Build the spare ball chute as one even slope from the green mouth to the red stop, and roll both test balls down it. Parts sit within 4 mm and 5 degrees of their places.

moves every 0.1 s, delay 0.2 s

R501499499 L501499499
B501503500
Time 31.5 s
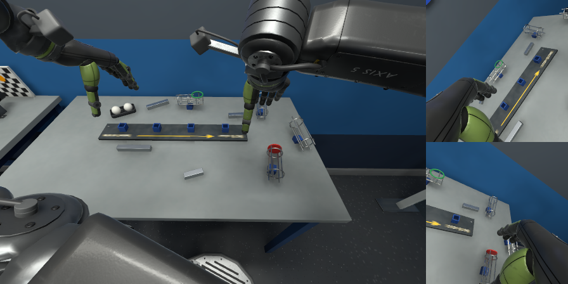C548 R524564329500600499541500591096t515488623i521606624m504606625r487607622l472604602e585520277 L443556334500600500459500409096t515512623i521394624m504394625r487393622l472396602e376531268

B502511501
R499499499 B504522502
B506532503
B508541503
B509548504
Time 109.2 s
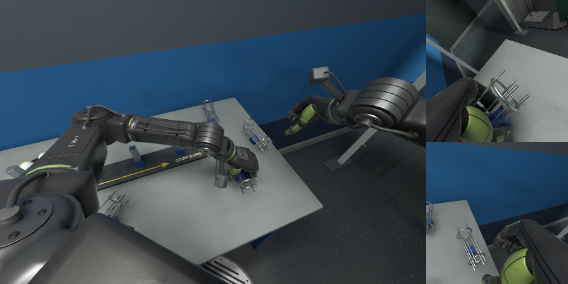C548 R557584341461591517540500592050t515514624i521580626m504579625r488580621l472582609e619545253 L523619319500600506400500494024t516475624i521436626m504437625r487442621l472437609e424572328

L463470520500527500500
L460476522500527500500
L458481523499527500500
L457484523499528500500
L456488523499528501500
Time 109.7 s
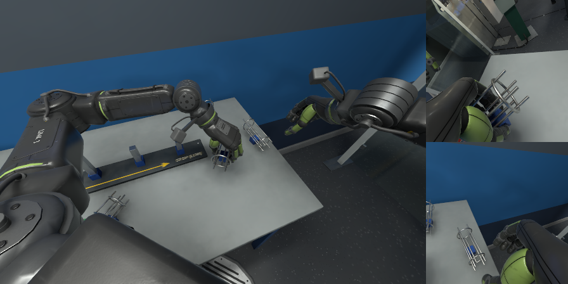C548 R557584341461591517540500592050t515514624i521580626m504579625r488580621l472582609e619545253 L507603328502600506408499539024t516475624i521436626m504436625r487442621l473436609e411561324

L455492523500528501500
L454495523500528501500
L454499523500528501500e502495502
L456504522500527501500
L461508519500524501500
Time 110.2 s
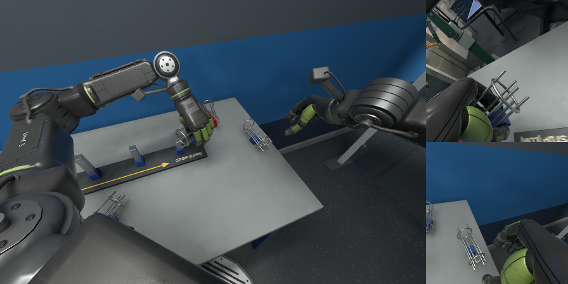C548 R557584341461591517540500592050t515514624i521580626m504579625r488580621l472582609e619545253 L483598341505600504439500580024t516475624i521436626m504436625r487442621l473436609e407560322

L474514512500517502500
L487516505500509502500
L496511501
L499503499t498483495l499501500
hold
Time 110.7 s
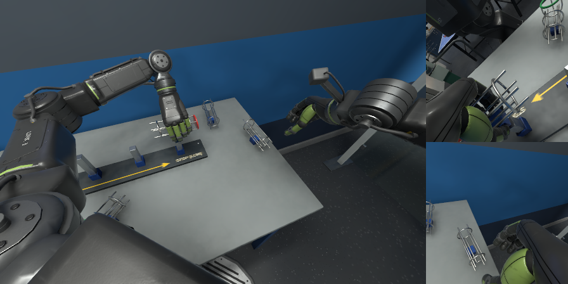C548 R557584341461591517540500592050t515514624i521580626m504579625r488580621l472582609e619545253 L467603350506600502471500596024t516475624i521436626m504436625r487442621l473436609e408561322

hold
hold
hold
L501498498l501502500
hold
hold
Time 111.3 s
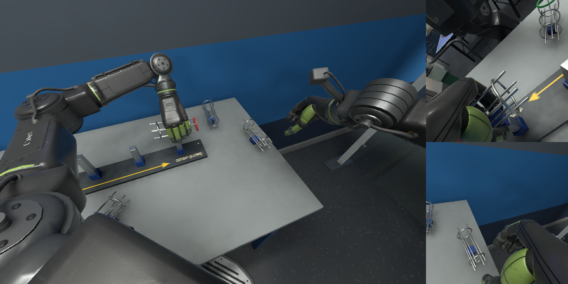C548 R557584341461591517540500592050t515514624i521580626m504579625r488580621l472582609e619545253 L467604350505600502472500596024t515475624i521436626m504436625r487442621l471435610e408561323

hold
L500500499
L500502499501500502500
L500504499
L501504498501500502500
L501504498
L501504498
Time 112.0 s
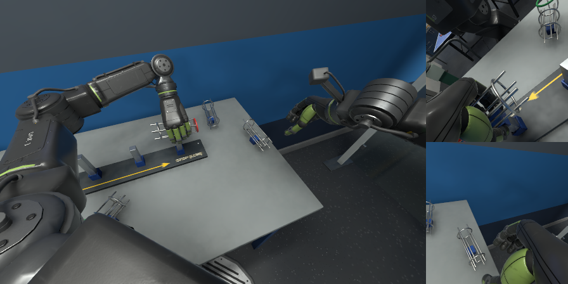C548 R557584341461591517540500592050t515514624i521580626m504579625r488580621l472582609e619545253 L467606350504600503472498596024t515475624i521436626m504436625r487442621l472435610e409561323

L500504499
L500504499
L501504499
L501504498
L500504498
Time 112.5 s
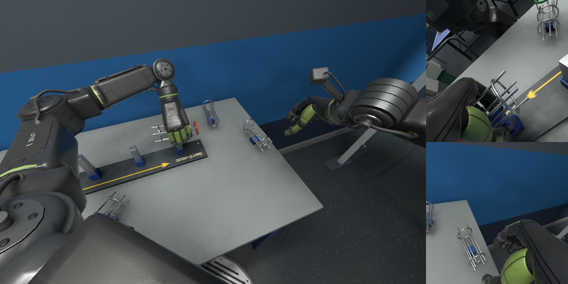C548 R557584341461591517540500592050t515514624i521580626m504579625r488580621l472582609e619545253 L467609350502600503471498596024t515475624i521436626m504436625r487442621l472435610e409562323

L500504499
L500504499
L501503498
hold
L500498499
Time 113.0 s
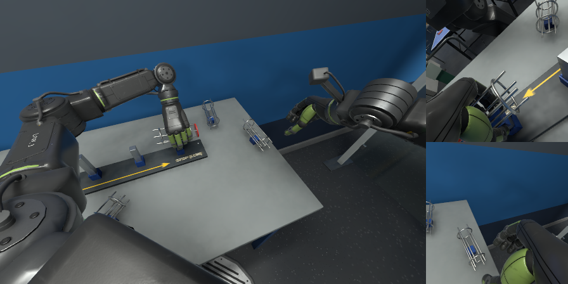C548 R557584341461591517540500592050t515514624i521580626m504579625r488580621l472582609e619545253 L467612350503600503472498596024t515475624i521436626m504436625r487442621l472435610e409563322

hold
hold
hold
hold
hold
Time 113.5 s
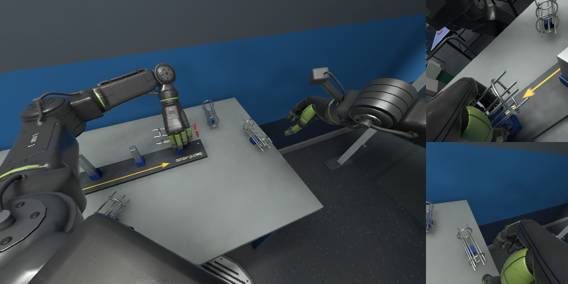C548 R557584341461591517540500592050t515514624i521580626m504579625r488580621l472582609e619545253 L467612350503600503472498596024t515475624i521436626m504436625r487442621l472436610e409563322

Lt500490498i500506499m500502500
Lt500499500i500501500m500501500l500501500
L501497498t500502500i500498500m500498500r500498500l500498500
Lt500504500i500496500m500496500r500495500l500496500
L500497499t500508499i500488499m500489499r500486500l500489500
L500497499t500519499i500478499m500482500r500473500l498477499
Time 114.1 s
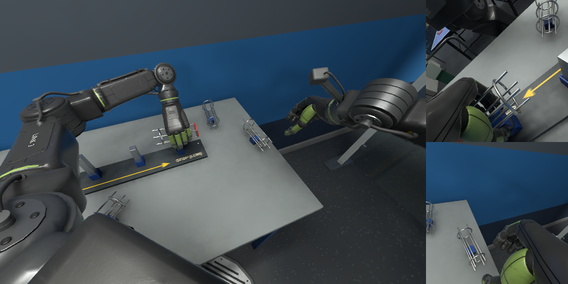C548 R557584341461591517540500592050t515514624i521580626m504579625r488580621l472582609e619545253 L467611350502600503472498596027t515477625i521434626m504435625r487441621l472435610e409563322

Lt500515500i500482500m500482500l500482500
Lt500509500i500489500r500486500l501489499
Lm500494500r500494500l502497499
Lr500498500l501498499
L501497499
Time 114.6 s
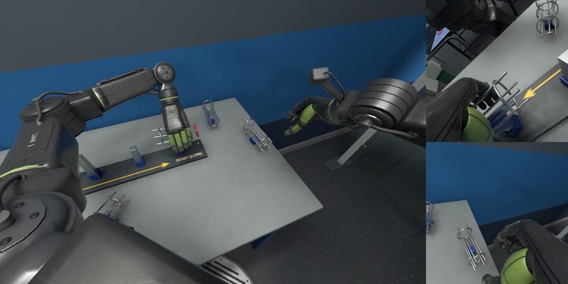C548 R557584341461591517540500592050t515514624i521580626m504579625r488580621l472582609e619545253 L467611350503600503471498596065t515494624i521413626m504415625r487415621l472413610e409563322

L500488499
L500477498
L500466498
L500459498
L502459500500498499500
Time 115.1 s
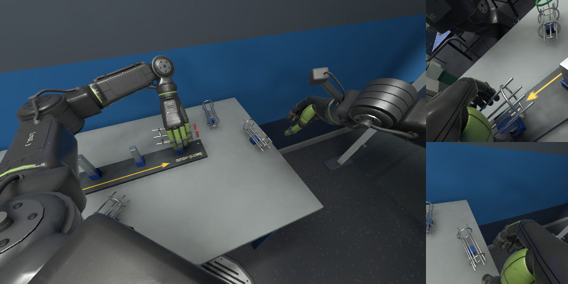C548 R557584341461591517540500592050t515514624i521580626m504579625r488580621l472582609e619545253 L467604350503600503471498596065t515493624i521413626m504413625r487413621l473411609e409562323

L504464503500495500500
L511474513499486500500
L517484523500478500500e513493508
L521491530500474499500e515494509
L523495532500472499500e515496508
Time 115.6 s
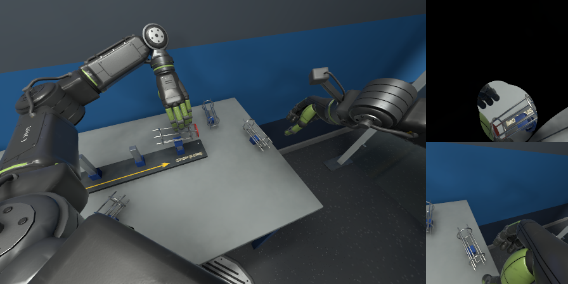C548 R557584341461591517540499592050t515514624i521580626m504579625r488580621l472582609e619545253 L470587354503600503458498591065t515493624i521413626m504413625r487413621l473411609e411557325

L523499532501472500500e516499508
L523500532501472500500e515497507
L523503532501472500500
L523505532502472500500
L523509531502472499500
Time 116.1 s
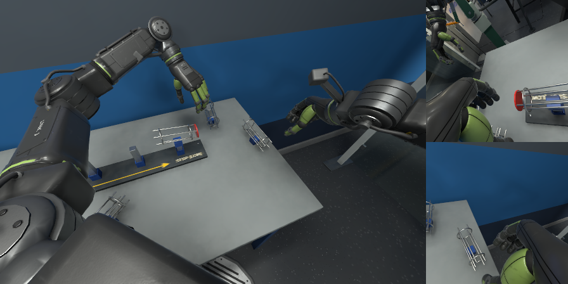C548 R557585341461591517540500592050t515514624i521580626m504579625r488580621l472582609e619545253 L482586371502600503419499558065t515493624i521413626m504413625r487413621l473411609e419554329

L522512531501471499500
L521515530501471499500
L520518528501472500500
L517523524501473500500
L514527519502475500500e504509500
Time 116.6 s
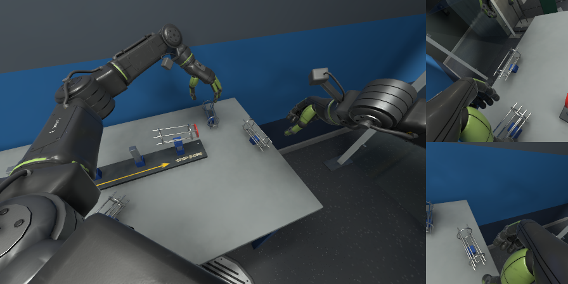C548 R557584341461591517540500592050t515514624i521580626m504579625r488580621l472582609e619545253 L494592388501600504400500509065t515493624i521413626m504413625r487413621l473411609e426556332

L508526511502482500500e500508499
L503521504501491499500e500508499
L500512500501497500500
L500504499501499500500
hold
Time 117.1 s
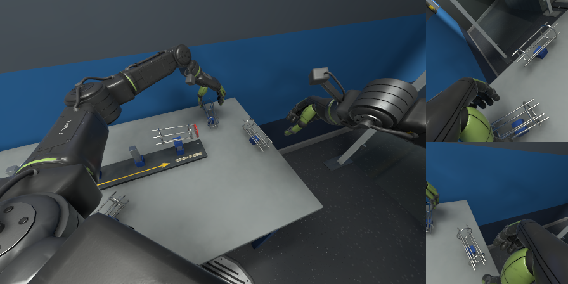C548 R557584341461591517540499592050t515514624i521580626m504579625r488580621l472582609e619545253 L499604396500600504403501477065t515493624i521413626m504413625r487413621l473411609e429560332

hold
L500506498t500493500i500504500m500505500r500505500l500506500
L499516498
L499526499501500500500i500504500m500505500r500505500l500506500
L499532500t500495500i500504500m500505500r500505500l499506500
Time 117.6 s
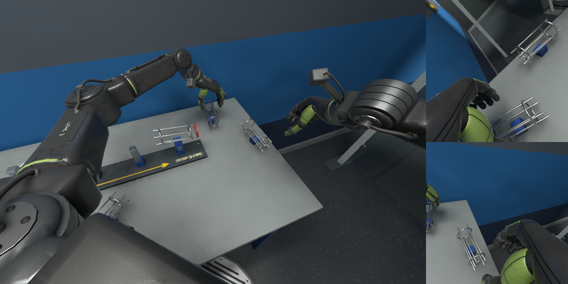C548 R557585341461591517540500592050t515514624i521580626m504579625r488580621l472582609e619545253 L499607396500600505403501476060t515491624i521415626m504415625r487415621l473414609e428561332

L499535500i500505500m500505500r500505500l499506500
L500532500500500501500t500496500m500505500r500505500l500506500
L500524500t500497500i500505500m500505500r500505500l500506500
L499515499t500496500i500505500m500505500r500505500l500506500
L500506499i500505500m500505500r500505500l500506500
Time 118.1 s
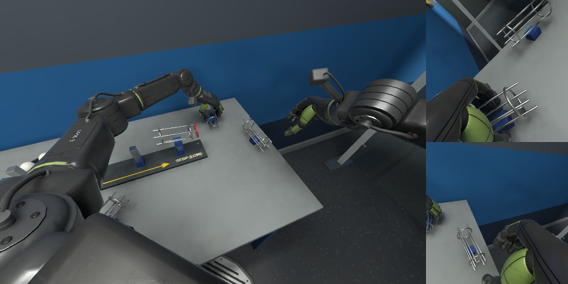C548 R557585341461591517540500592050t515514624i521580626m504579625r488580621l472582609e619545253 L499624397499600505403500476047t515484624i521421626m504423625r487423621l472423609e430569331

Lt500496500i500506500m500505500r500505500l500506500
Lt500497500i500506500m500505500r500505500l500505500
Lt500496500i500506500m500505500r500505500l500505500
Lt500496500i501506500m500505500r500505500l500505500
Lt500496500i501506500m500505500r500505500l500505500
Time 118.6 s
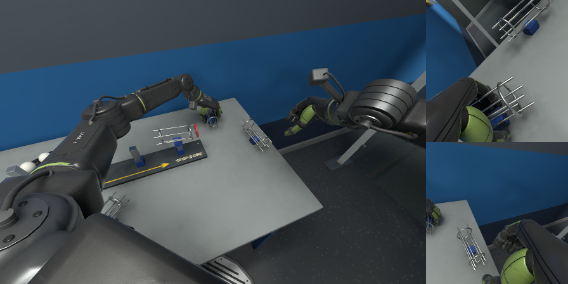C548 R557585341461591517540500592050t515514624i521580626m504579625r488580621l472582609e619545253 L499627397499600505403501476034t515479624i520430626m504431625r487430621l472432609e431571331

Lt500496500i500506500m500505500r500505500l500505500
Lt500501500i500501500m500505500r500505500l500504500
Lt500497499i500503499m500501499r500505500l500502500
Lt500489498i500505498m500501499
Lt501482495i499508497m500502498
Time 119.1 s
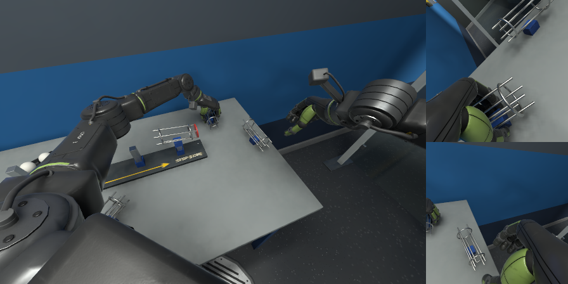C548 R557585341461591517540500592050t515514624i521580626m504579625r488580621l472582609e619545253 L499627397499600505403500476026t515477624i521435626m504437626r487438621l472439609e431571331

Lt501481496i499509498m500503499
L500497498i499510497m500505498r500501500l500501500
L500487498i500511497
L500474498t500484496r500501500e496486502
L499458496e492480502
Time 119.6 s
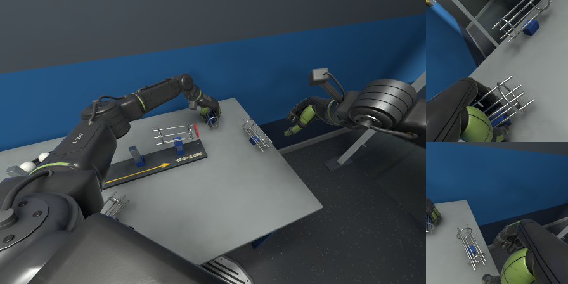C548 R557585341461591517540500592050t515514624i521580626m504579625r488580621l472582609e619545253 L498627397499600505403500476024t516474624i521435626m503436625r487441621l472439609e431571330

L497446492e488476501
L495441486
L492443480
L489449472
L486459467
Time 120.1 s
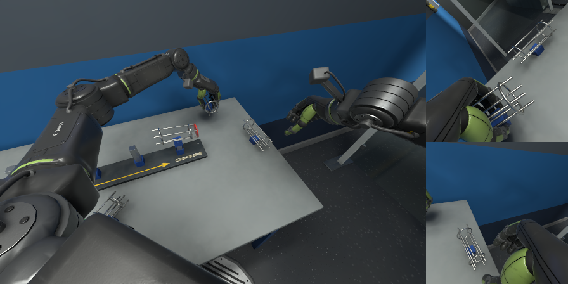C548 R557584341461591517540500592050t515514624i521580626m504579625r488580621l472582609e619545253 L496602393499600506403500476024t516474624i521435626m503436625r487442621l472440609e425560331

L487474469
L490487476
L495496486
hold
hold
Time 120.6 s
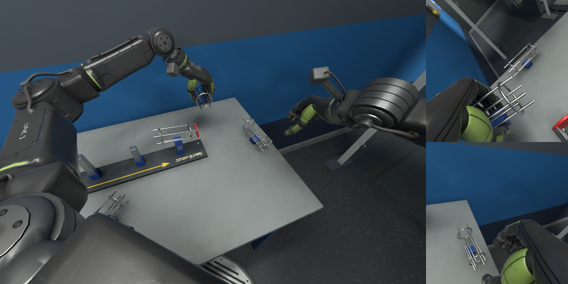C548 R557584341461591517540499592050t515514624i521580626m504579625r488580621l472582609e619545253 L490587379498600506403500476024t516474624i521435626m503436625r487442621l472440609e411554325

hold
L500498498 B500501501
B496506507
B489515518
B481526531
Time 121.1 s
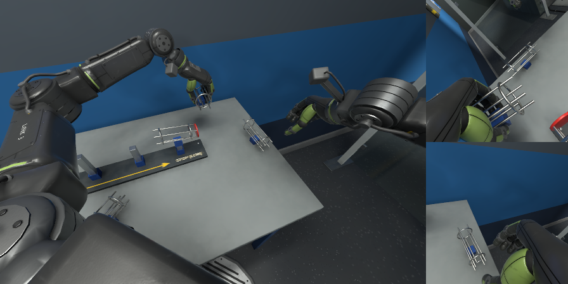C548 R557584341461591517540500592050t515514624i521580626m504579625r488580621l472582609e619545253 L489587378498600506403500476024t516474624i521435626m503436625r487442621l472440609e411554325

B475536543
B469544552
B465549558
Lt499484496l501501500 B462550561
B463549561
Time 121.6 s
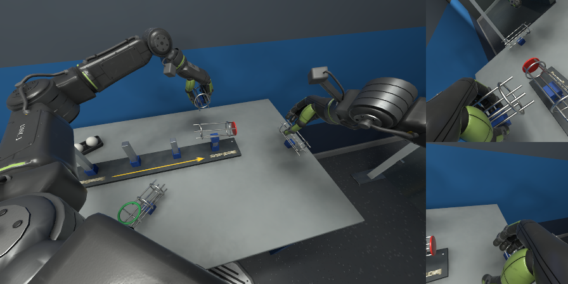C549 R556584340461591517539500592050t515514624i521580626m504579625r488580621l472582609e622545250 L488587378498600506403500476024t516474624i521435626m503436625r487442621l472440609e414554326

B465547558
B469542551
B475535542
B482526531
B489515518
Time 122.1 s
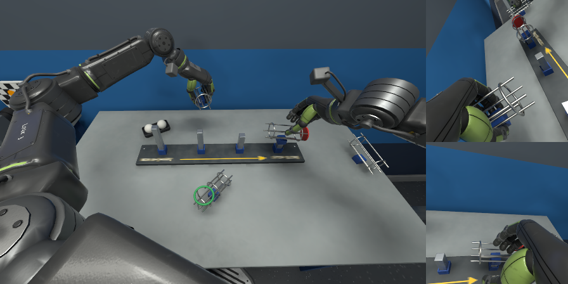C548 R558584341462591517540499592050t515514624i521580626m504579625r488580621l472582609e623545251 L490587378499600506403500476024t515474624i521435626m503436625r487442621l473440609e416554326

hold
Lm501505499l499501500
hold
hold
hold
